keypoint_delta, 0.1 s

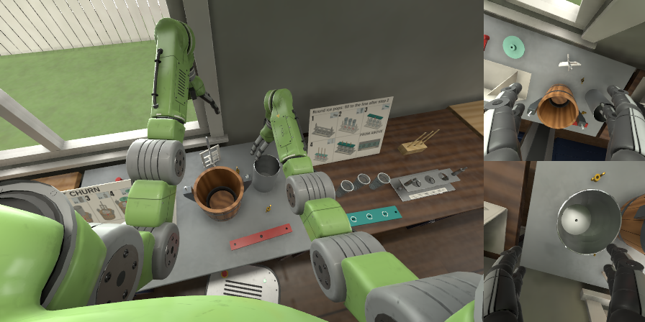R 118 676 497, 0 100 1, -86 1 -52, 126, tips 18 -74 147, 18 74 147, -18 74 147, -18 -74 147. L -163 492 508, 0 100 0, 88 0 48, 126, tips 18 74 147, 18 -74 147, -18 -74 147, -18 74 147. Base. Head 9 57. Camera 874, 0 84 54, 100 0 0

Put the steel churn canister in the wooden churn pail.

R500501501501500500501500500i500500500m500500500r500500500 L500501501500500501500499501 B500500500
